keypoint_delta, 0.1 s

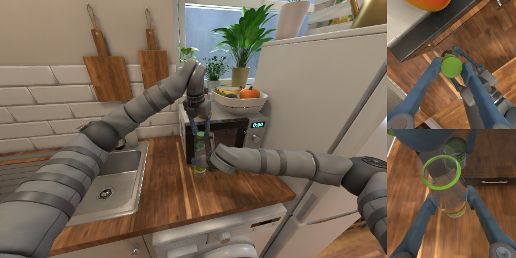R 35 446 487, -27 67 69, 93 0 36, 56. L 33 292 488, 14 97 20, 82 0 -58, 40. Camera 544, 0 48 88, 100 0 0

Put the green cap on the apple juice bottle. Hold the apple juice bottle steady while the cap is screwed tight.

R500500500508500503491500496 L499518499468500523532500477
